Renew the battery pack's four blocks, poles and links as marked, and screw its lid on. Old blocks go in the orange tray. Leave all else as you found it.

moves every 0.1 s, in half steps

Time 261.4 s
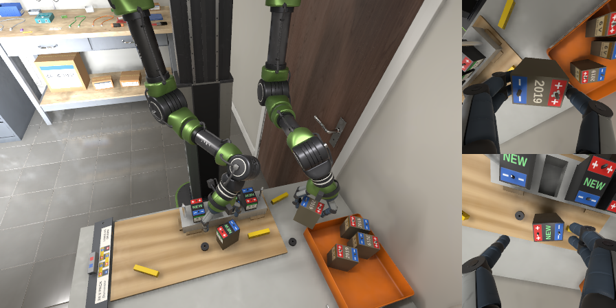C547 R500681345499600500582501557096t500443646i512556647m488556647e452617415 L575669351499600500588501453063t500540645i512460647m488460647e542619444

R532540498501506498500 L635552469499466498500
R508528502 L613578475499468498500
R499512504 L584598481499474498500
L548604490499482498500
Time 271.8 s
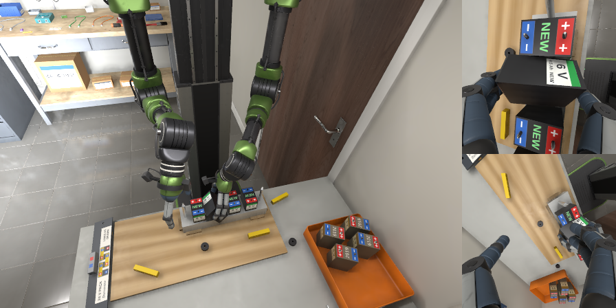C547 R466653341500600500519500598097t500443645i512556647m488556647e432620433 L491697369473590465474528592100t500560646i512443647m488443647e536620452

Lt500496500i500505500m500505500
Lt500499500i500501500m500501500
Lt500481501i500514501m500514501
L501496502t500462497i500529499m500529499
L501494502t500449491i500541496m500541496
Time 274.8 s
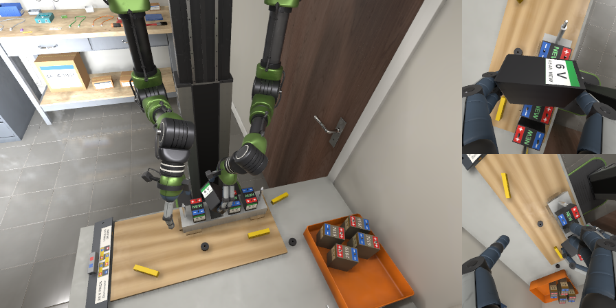C547 R466653341500600500519500598097t500443645i512556647m488556647e432620433 L493678367468592477450504587093t500555645i512445646m488445646e536620449

R501498502 L507468481546456529500
R507490504502498499500 L512466480548458530500
R514480502503496497500 L514462481548460530500
R527468499506490491500 L516458479547462532500
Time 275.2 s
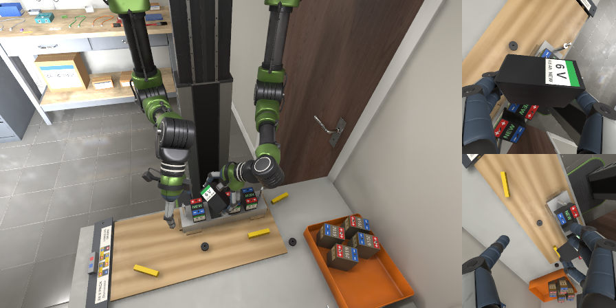C547 R467652341501600501518499598097t500443645i512556647m488556647e433620432 L494673363454589494432469566093t500555645i512445646m488445646e537618441

R538460498509486488500 L518456478549462534500
R553452496513478483500 L523454477549464534500
R564448495514474479500 L527452476549466534500
R572448495515468477500 L530450475548468536500
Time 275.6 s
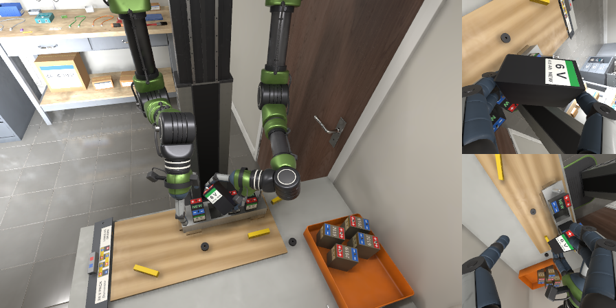C547 R476644340510599509505491599097t500443645i512556647m488556647e436620424 L497665359436577507430438535093t500555645i512445646m488445646e540616433

R574450495515464475500 L534450474550468538500
R575452498515460475500 L536450475550470538500
R575456498515458475500 L538452473548470538500
R572462501513460475500 L540460476546472537500
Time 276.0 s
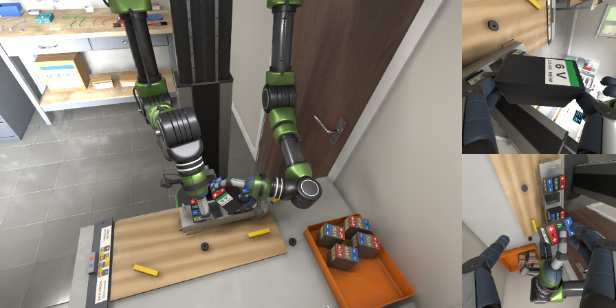C547 R490635339521595522480482596097t500443645i512556647m488556647e441618414 L503656354418556514444417500093t500554645i512445646m488445646e545614428

R569470504513462475500 L540468476542472534500
R560486508511468476500 L534478480538476529500
R549502511507476481500 L527486485531480525500
R533514515505486489500 L520494489524484519500
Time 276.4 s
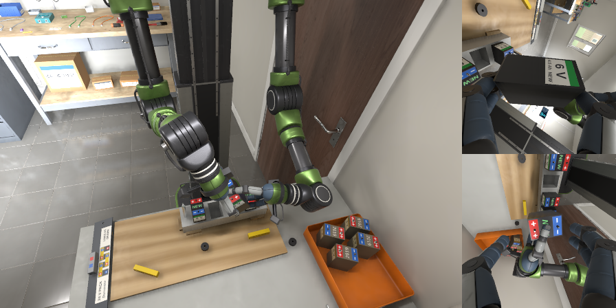C547 R502632340528590534457480588097t500443645i512556647m488556647e445616407 L510652349407535512463412471093t500554645i512444646m488444646e548612425

R519518515502492494500 L512498493517488513500
R508514510 L507498498511492507500
hold
R499500504
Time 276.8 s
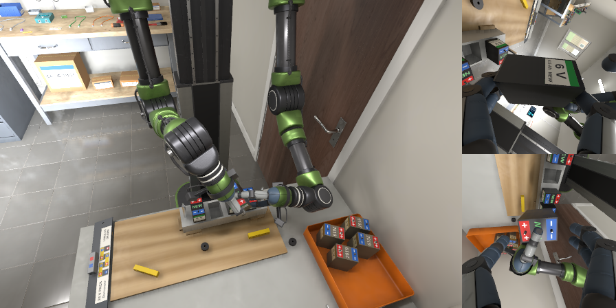C547 R505635342529589536454480586097t500443645i512556647m488556647e445617408 L511652348404528509471412462093t500554645i512444646m488444646e549612425

hold
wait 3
L499494504
hold
hold
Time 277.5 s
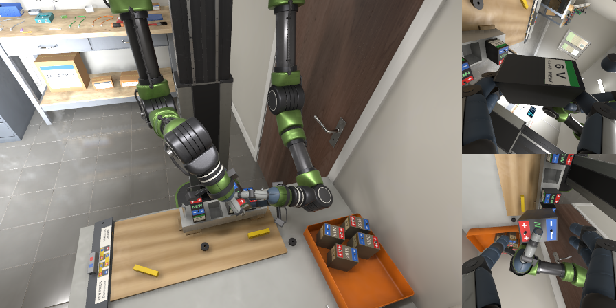C547 R505635342529589535454481587097t500443645i512556647m488556647e445617408 L511652348404528509471412462093t500554645i512444646m488444646e549612425

hold
R503510505502500501500t500505500i500496500m500496500
R506522510504500501500t500506500i500495500m500495500
R510536515504500501500t500506500i500495500m500495500
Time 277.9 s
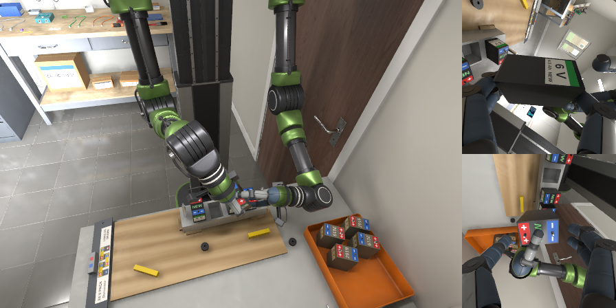C547 R505638342529588537454479586089t500447645i512553646m488553647e445617409 L511652348404528509471412462093t500554645i512444646m488444646e549612425

R512542518504498501500t500506500i500495500m500495500
R512540518t500506500i500495500m500495500
R512536518502500501500t500506500i500495500m500495500
R508526515t500506500i500495500m500495500
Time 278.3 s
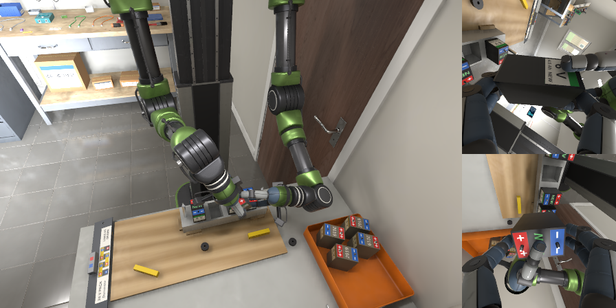C547 R508645345528588539453477585077t500454645i512547646m488548646e444617411 L511652348404528509471412462093t500554645i512444646m488444646e549612425

R505518512t500505500i500495500m500495500
R502508507t500505500i500495500m500495500
Rt500505500i500495500m500495500
Rt500501500i500495500m500495500
Rt500501500i500499500m500499500
Rt500518497i500487499m500487499
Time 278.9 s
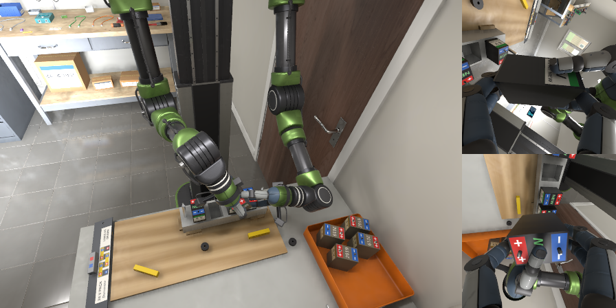C547 R508647346528588539454477586066t500459645i512542646m488542647e444618412 L511652348404528509471412462093t500554645i512444646m488444646e549612425

Rt500536490i500473495m500473495
Rt500547481i500463490m500463490
Rt500545482
Rt500545481i500461489m500461489
Rt500545482
hold
R497498503
hold
L499498502t500462496i500534498m500534498
L499498502t500487501i500512501m500512501
Lt500501500i500499500m500499500
Lt500502500i500498500m500498500
Lt500503500i500498500m500498500
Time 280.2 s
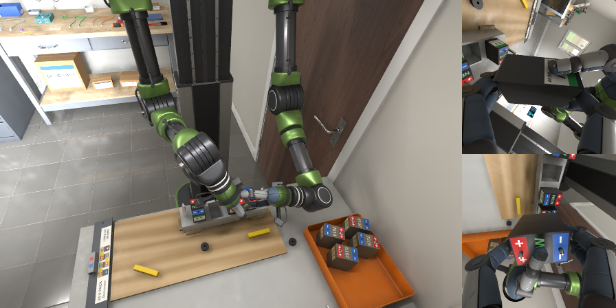C547 R508647346528588539454477586063t500461644i512541646m488541646e444618412 L511652348404528509471412462098t500556645i512441646m488441646e549612425

Lt500504500i500497500m500497500
Lt500513500i500490500m500490500
Lt500513500i500487500m500487500
Li500493500m500492500
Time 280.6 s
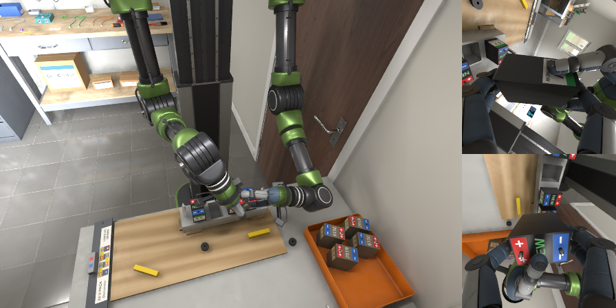C547 R508647346528588539454477586063t500461644i512541646m488541646e444618413 L511652348404528509471412462118t500567645i512432646m488431646e549612425

Lm500499500
hold
R499494502 Li500501500
Lm500501500
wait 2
L503496503
L512494503
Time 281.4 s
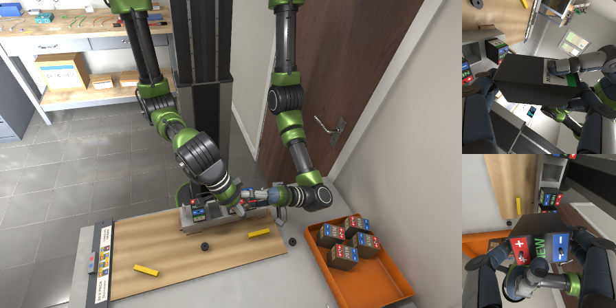C547 R508647346528588539454477586063t500461644i512541646m488541646e444618413 L511652348404528509471412462123t500571645i512431646m488431646e549612425

L523492500
L534488499
L546484498
L557480497
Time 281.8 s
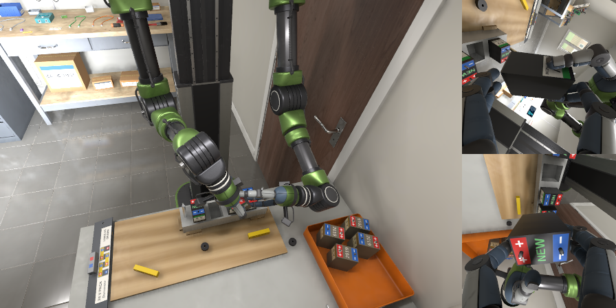C547 R508647346528588539454477586063t500461644i512541646m488541646e444618413 L517650348404528509471412462123t500571645i512431646m488431646e551611424

L563480497
R497496503 L563480497497500497500
R495502511497502503500 L555482490486496490500
R490508522494504507500 L543490481472492480500
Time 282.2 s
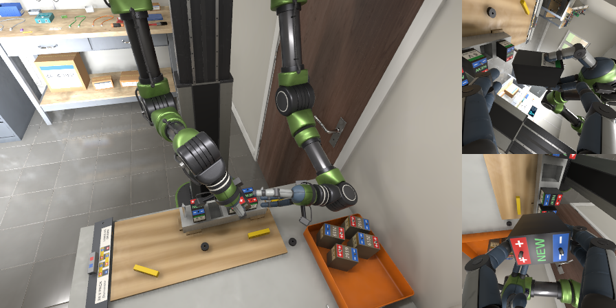C547 R508648346527588538454477586063t500461644i512541646m488541646e443618413 L529647346405530507469412464123t500571645i512431646m488431646e556610422

R483518539488506513500 L531514471448486463500
R475526553485508519500 L522536465425482446500
R468534564481512524500 L519546462412482436500
R460540570476514527500 L521544460406486435500
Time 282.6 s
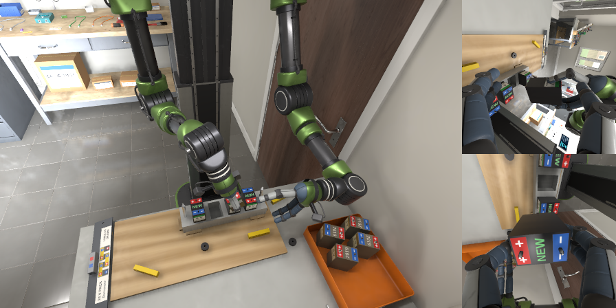C547 R504653354519594529461481590063t500461644i512541646m488541646e439620423 L534653339418554481446416495123t500571645i512431646m488431646e555612427

R456548571474516528500 L523534463406494435500
R453554566472514526500 L522526465406500433500
R457564552473510522500 L521514470406506433500
R462574539477506516500 L517504478406512433500
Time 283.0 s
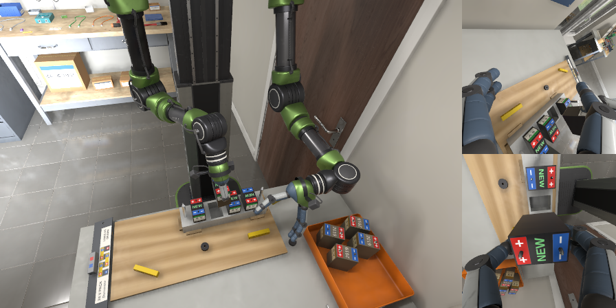C547 R496664366505599511472491596063t500461644i512541646m488541646e428620437 L539658332444561444418455534123t500571645i512431646m488431646e551616434

R472578528482504512500 L512494485409518432500
R482578520 L506488493411524430500
R491570512495500503500 L499482504416532429500
R495560509 L492480514418538428500
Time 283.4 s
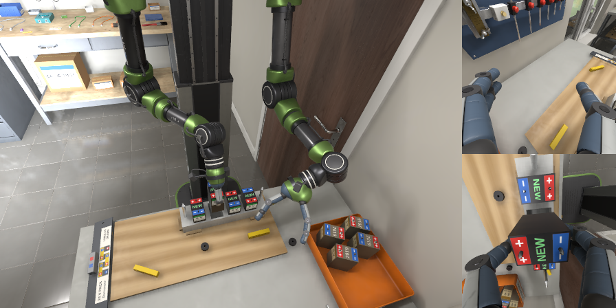C547 R492679369500600503474498596063t500462644i512541646m488541646e422619441 L541657329457544421418518554123t500571645i512431646m488431646e547618443

R496544505 L485482525422542429500
R498530506 L478484533424548427500
R499514504 L473490545429554425500
L471496552434558424500
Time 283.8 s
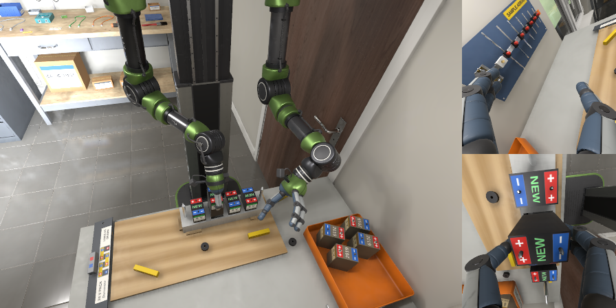C547 R492686370500600502473498596063t500461644i512541646m488541646e422619441 L538654334449526418456574550123t500571645i512431646m488431646e543620452

L471508560440562423500
L473516567444564423500
L480526573449568422500
L487534579455570421500
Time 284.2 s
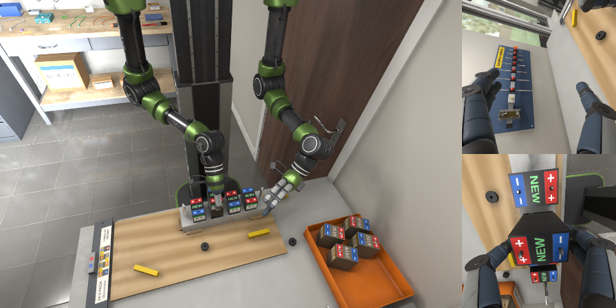C547 R492686370500600502473498596063t500461644i512541646m488541646e422619441 L533656346432528433515596524123t500571645i512431646m488431646e539620460

L496544584462574419500
L505550586468574419500
L519556588475576418500
L532558589481576418500
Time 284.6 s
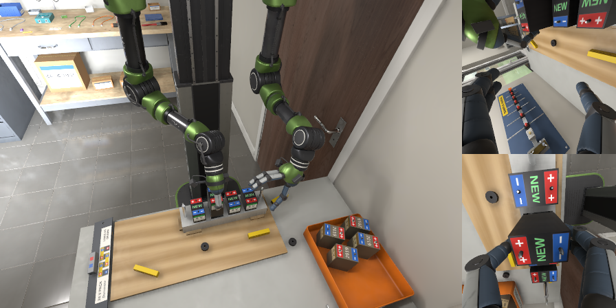C547 R492686370500600502473498596063t500461644i512541646m488541646e422619441 L533666361426553458563576486123t500571645i512431646m488431646e536620469

L545560587487576418500
L557560586492576417500
L569558581497576418500
L576556579501574419500
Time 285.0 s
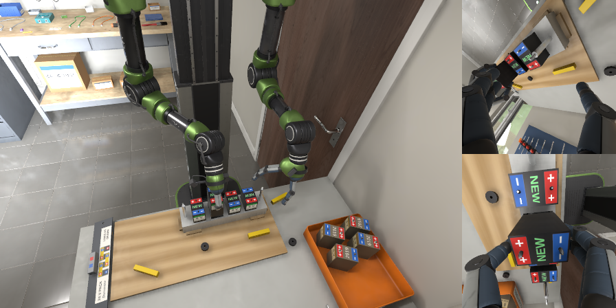C547 R492686370500600502473498596063t500461644i512541646m488541646e422619441 L544678377449585485576536447123t500571645i512431646m488431646e534619478

L578558571504570424500
L573560566506562431500
L559564556508550446500
L542564545506536462500
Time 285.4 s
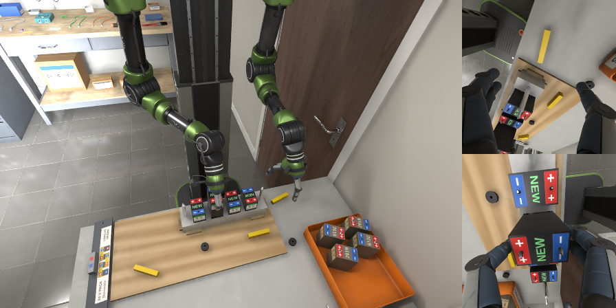C547 R492686370500600502473498596063t500461644i512541646m488541646e422619441 L558689389487599502559509420123t500571645i512431646m488431646e533617485

L523558531504522478500
L509546521501510488500
L501528513
hold
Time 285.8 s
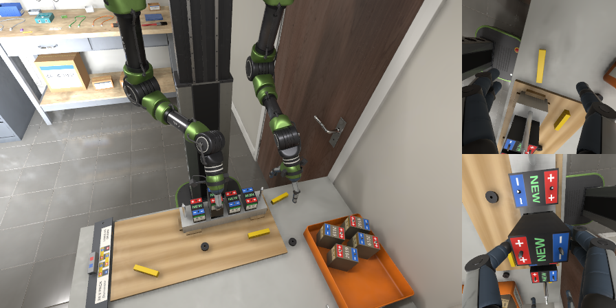C547 R492686370500600502473498596063t500461644i512541646m488541646e422619441 L561698394498600505551505414123t500571645i512431646m488431646e533617486

hold
hold
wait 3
R499492502
L498498501500502500500
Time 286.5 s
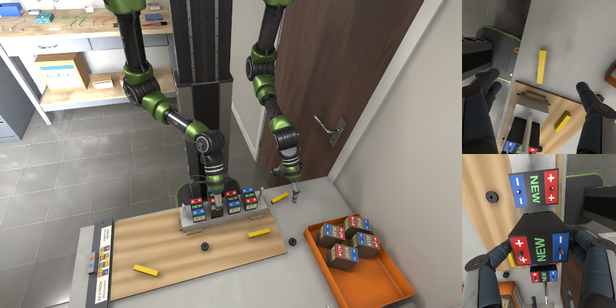C547 R492686370500600502473498596063t500461644i512541646m488541646e422619441 L561699394498600505552505414123t500571645i512431646m488431646e533617486

hold
hold
hold
R499496502 L499502502t500492500i500508500m500508500
R499498502498500501500 L499506502t500488500i500513500m500513500
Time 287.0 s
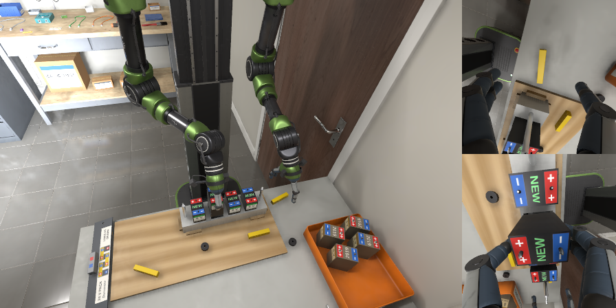C547 R492686370500600502473498596063t500461644i512541646m488541646e422619441 L561699394498600505551505414114t500567646i512435647m488435647e533617486

R499502502 L499512502t500488500i500512500m500512500
R499506502 L499518502t500488500i500512500m500512500
R499510502 L501524502t500488500i500513500m500513500
R499510502 L502526501t500488500i500513500m500513500
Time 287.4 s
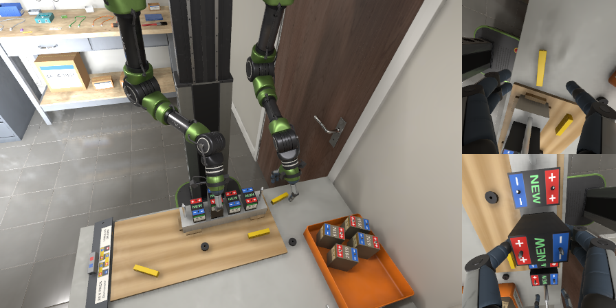C547 R492688370499600501473499596063t500461644i512541646m488541646e422619441 L561702394498600505551505414083t500551646i512451646m488451646e533617485

R499512502t500544483 L501530502t500488500i500512500m500512500
R499514502 L500530500t500488500i500512500m500512500
R499520502 L499526502498500501500t500488500i500512500m500512500
R499526502 L499522502t500488500i500512500m500512500
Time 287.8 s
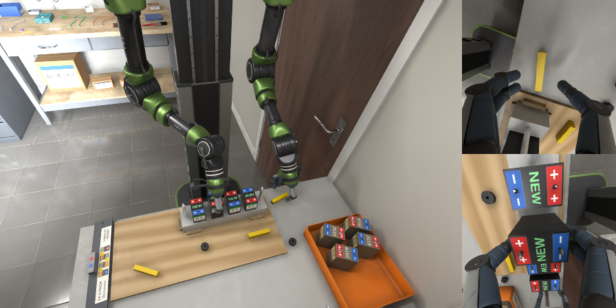C547 R492692370499600501473499596063t500461644i512541646m488541646e422620441 L561708393497600504551505414055t500537646i512465646m488465646e533618483

R498530501 L499516502t500499500i500501500m500501500
R499528502 L499512502500500500500t500488497i500509498m500509498
R499524502 Lt500496500i500503500m500503500
R499520504 Lt500488498i500509499m500509499
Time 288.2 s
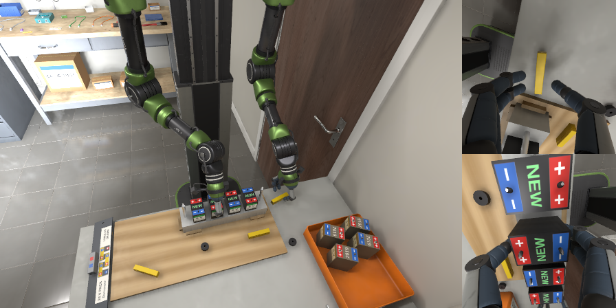C547 R492698369499600501473499596063t500461644i512541646m488541646e424620440 L561710393497600504551505414040t500529645i512471646m488472646e533618483

R499514504 Lt500475491i500520495m500520495
R499508502 Lt500496500i500503500m500503500
Lt500508503i500496502m500495502
R498498501 Lt500515505i500490503
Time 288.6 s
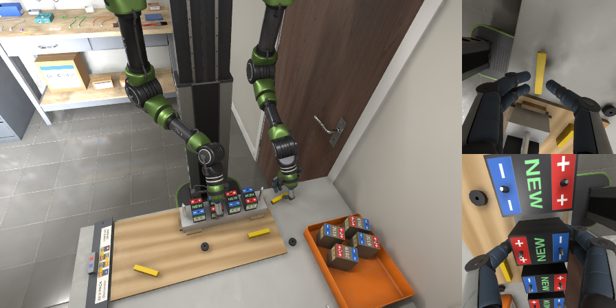C547 R492700369500600501473499596063t500461644i512541646m488541646e424620439 L561710393497600504551505414030t500523645i512476646m488476646e533618483

hold
hold
Lm500499500
hold
hold
R499498504
R497500503
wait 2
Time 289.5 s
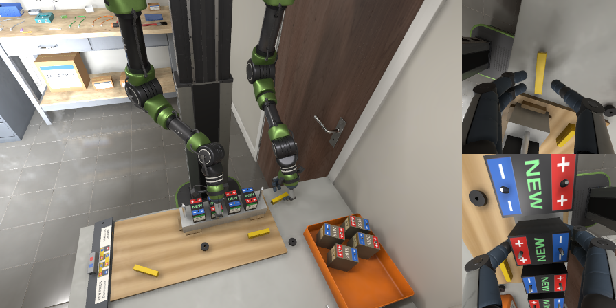C547 R492700370500600501473499596063t500461644i512541646m488541646e424620439 L561710393497600504551505414038t500528645i512473647m488472647e533618482

R497498503t500535490i500470493m500470493 L499506502t500496500i500504500m500505500
Rt500512498i500489499m500489499 L499514502t500495500i500505500m500506500
R497496503t500499500i500501500m500501500 L499524502
R499494502t500498500i500502500m500502500 L499528502501498498500t500495500i500505500m500506500
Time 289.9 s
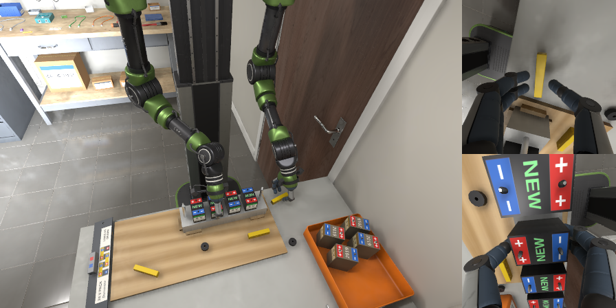C547 R492700370499600501473499596067t500459644i512543646m488543646e424620439 L561713394497600504551505414029t500524645i512477646m488478647e534618482

Rt500498500i500503500m500503500 L499528502t500495500i500505500m500506500
R499490502t500497500i500504500m500504500 L499524502t500495500i500505500m500506500
R499476502t500486500i500512500m500512500 L499518502t500495500i500505500m500506500
R498454501t500487501i500510500m500510500 L499512502t500495500i500505500m500506500
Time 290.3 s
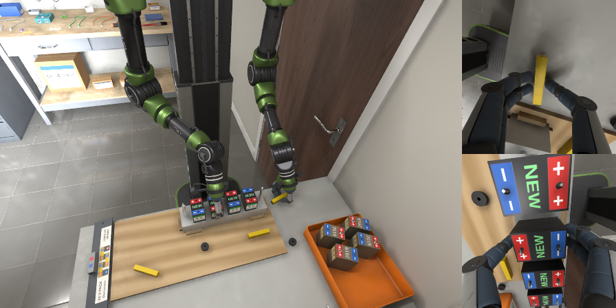C547 R492697370499600501473499596082t500451645i512550647m488550647e423620440 L561717394498600505552505414017t500518645i512483647m488485647e534619479

R495426496500502500500t500491501i500506500m500506500 L499508502t500495500i500505500m500506500
R485406488502506501500 Lt500498500i500505500m500503500
R462402465502510501500 Lt500501500i500502500m500501499
R436414439502516501500 L499498502t500484493i500511495m500514494
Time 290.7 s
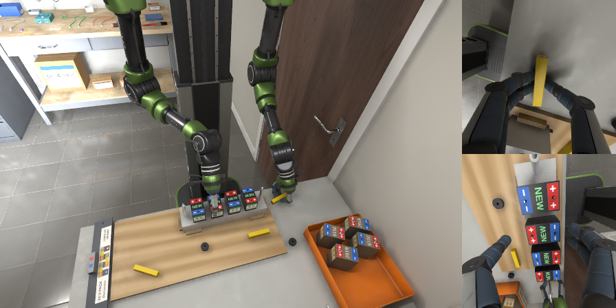C547 R487681366500600502477498597091t500445645i512554647m488554647e422619442 L561718394498600504552505414013t500517646i512486647m488486647e534619479

R411438417502520501500 Lt500469482i500523488m500526487
R398464404502522501500 L500494500t500460472i500531482m500534481
R389484397500524500500 L498478499
R388498395499526502500 L498458499500502500500t500463474i500531482m500534480
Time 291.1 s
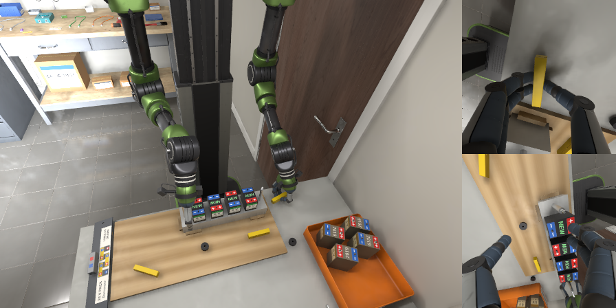C547 R469675348501600503491497600091t500445646i512554647m488554647e427620441 L561716394498600504551505414009t500513643i512487646m488487647e534619479

R385510396499528502500 L496432501500504500500t500464475
R387522397499528502500 L494410500500506500500
R391536398499526502500 L487386501500508500500
R396554403501526502500 L480372497500508500500
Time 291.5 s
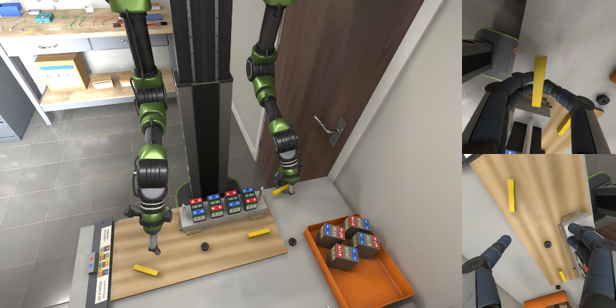C547 R450680329501600504508496600091t500445646i512554647m488554647e433620431 L560699393498600504548505412009t500513643i512487646m488487647e533617485

R408576413499524502500 L465366492500510500500
R423596427499522502500 L447372490500512500500
R445604450500518500500 L420394482499512502500
R467598470500514500500 L398424478501512502500
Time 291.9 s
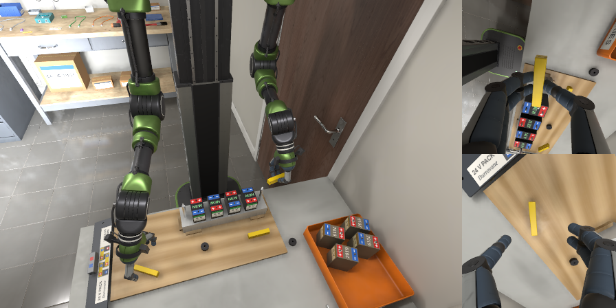C547 R436696317501600506521494598091t500445646i512554647m488554647e434619416 L549677390498600504542504409009t500513643i512487646m488487647e536616490

R487580488 L379456473501512502500
R497558497498504501500 L367480470500514500500
R499532502 L361496468500512500500t500465476
L359502470499512502500
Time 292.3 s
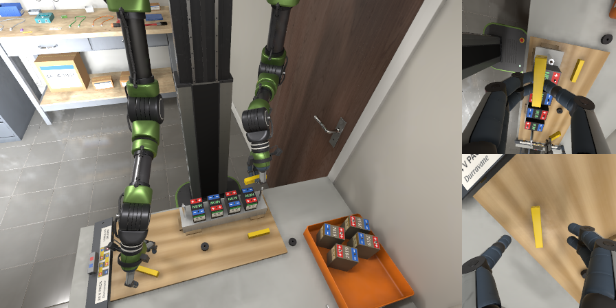C547 R435706316501600505524495597091t500445646i512554647m488554647e434618410 L526674385499600505534504406009t500513643i512487646m488487647e544618483

L360506468499510502500
L365512469499510502500
L387526475499508502500
L415538483501508502500
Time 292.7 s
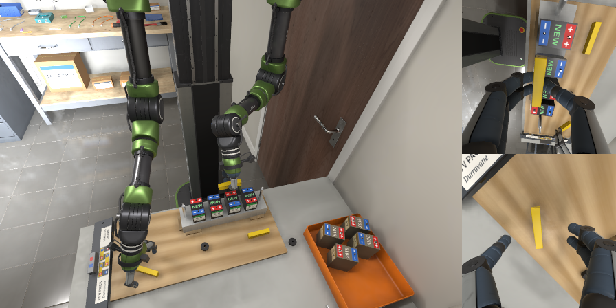C547 R435706316501600505524495597091t500445646i512554647m488554647e434618411 L503677379499600504529504404009t500513643i512487646m488487647e543620469

L451542491
R501498502 L478538496
L494526500
hold
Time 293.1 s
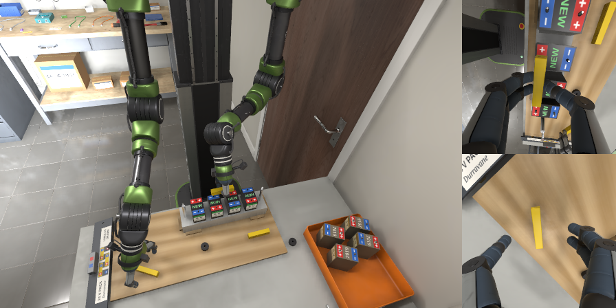C547 R435706316501600505524495597091t500445646i512554647m488554647e434618411 L498683378499600505527505404009t500513643i512487646m488487647e541620465

Lt500465477i500532481
hold
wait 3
R502500501 L504500501
hold
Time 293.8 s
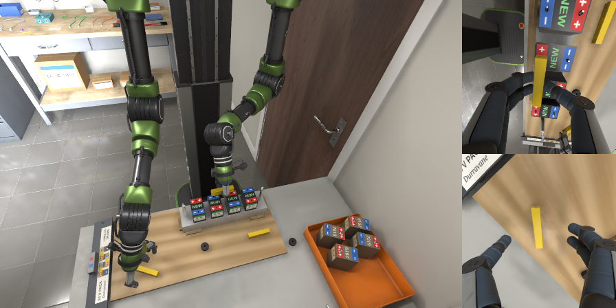C547 R435707316501600505524495597091t500445646i512554647m488554647e434618410 L498683378498600505527505404009t500513643i512487646m488487647e541620465

hold
R502498501
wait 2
L499502504
L501506504498502499500
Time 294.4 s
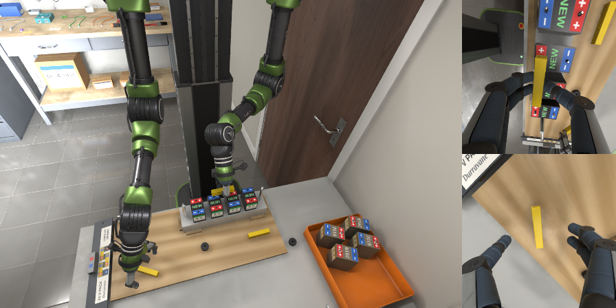C547 R436707315501600505524495597091t500445646i512554647m488554647e434618410 L498684378498600505527505404009t500513643i512487646m488487647e541620465

L501510504
L501512502m500535479
L501514502
L499514502
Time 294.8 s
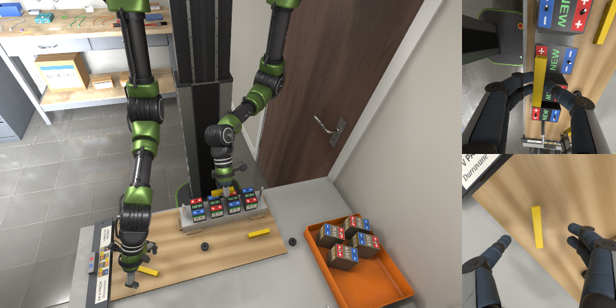C547 R436707315501600505524495597091t500445646i512554647m488554647e434618410 L499686378499600504526505404009t500513643i512487646m488487647e541620465

L499514502
L499514502
L501516502
L502518501
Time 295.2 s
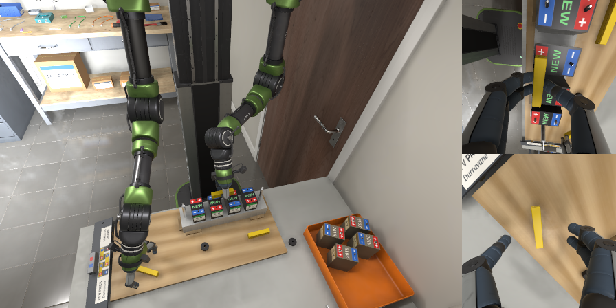C547 R436707315501600505524495597091t500445646i512554647m488554647e434618410 L498689378499600504526505404009t500513643i512487646m488487647e541620465

L502518501
L501520502
L501522502t500466478
L501526502t500464475i500531483m500533481
